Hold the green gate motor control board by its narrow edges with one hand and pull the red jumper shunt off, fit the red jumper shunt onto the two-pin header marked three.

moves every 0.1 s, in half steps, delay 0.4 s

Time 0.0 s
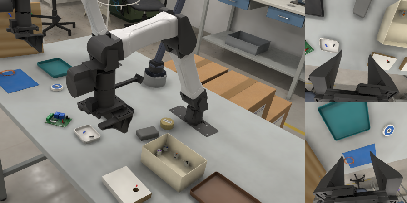C531 R400637560502600501562499422075 L492641446500600501563501422075

hold
R504494485494492501500 L492496506500504504500
R511484462482478504500 L479492516498512514500
R525482438473462504500 L464488527497522521500
R538486414466444502500 L451488538495530528500
R548486399459432501500 L438484546493536534500
R552486393454426501500 L430482545491540537500
R552500393455426498500 L428484544490540540500
R551518395460424494500 L430488543490540540500
R548520388458424495500 L429490541491540539500
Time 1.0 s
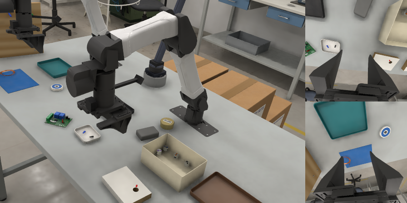C531 R402637556502600496569496428075 L490642448497600501559503420075

R542512380455422498500 L426492540491540539500
R539512374453422499500 L425492539490540540500
R537514375453422499500 L426494540490540540500
R537514373452422500500 L427496542490540540500
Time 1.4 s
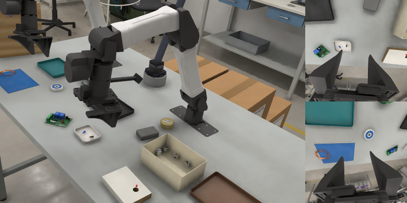C531 R409637543507598482588485454075 L482641455484599500545507411075

R540514376450422501500 L427496542490540540500
R544518379450422501500 L426498540491540542500
R547522382452420500500 L426500540491542542500
R548528384452420500500 L428504540491542542500
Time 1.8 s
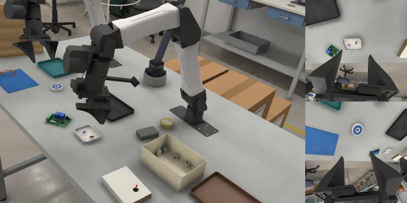C531 R415639529516594469597479487075 L474642460472596501529510405075

R546532384452420500500 L429506541491542542500
R548538392453422497500 L429508541489542543500
R553542403455422494500 L429508541489542543500
R550544413457424493500 L434518539490540540500
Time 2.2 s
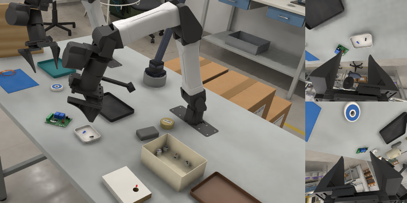C531 R421641516528587460595479522075 L467644466460592504512510401075

R548544423460430494500 L439534535493538534500
R543540436464438494500 L447538529495532528500
R537536452472448495500 L456534524496528524500
R530524464478462495500 L464528518498522519500
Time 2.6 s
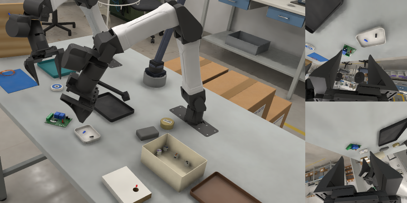C531 R427645503542580458582485555075 L460648472450586509495507400075

L476526515
R518510487489482496500
hold
hold
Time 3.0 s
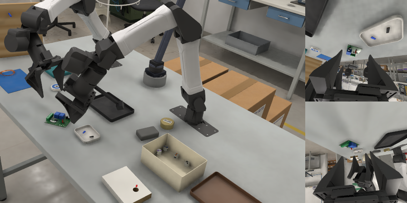C531 R432651493555573459564494576075 L454652475442580514481503402075

hold
hold
hold
L493520510499502498500
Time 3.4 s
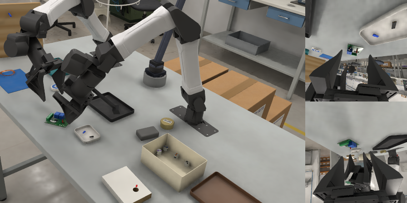C531 R433652491558571460557499582075 L452653476438577516476501403075

L485522511498498501500
L478528514496498502500
L471538518495500504500
L473546517496500506500
L478554514496500506500
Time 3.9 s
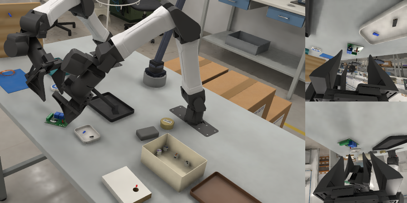C531 R433652491559571460556500583075 L451653476438576516476501403075

L484554509
L487544506497498503500
L488532503
hold
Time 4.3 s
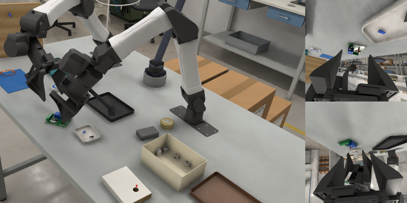C531 R433652491559571460556500583075 L448655478436575515475498403075

hold
hold
L497520503499498498500
L497520503498500496500
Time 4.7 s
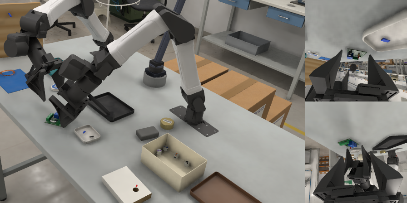C531 R433652491559571460556500583075 L446660479434574515475497403075

L495522504
L494524505498500496500
L493524503
L493524503497500499491
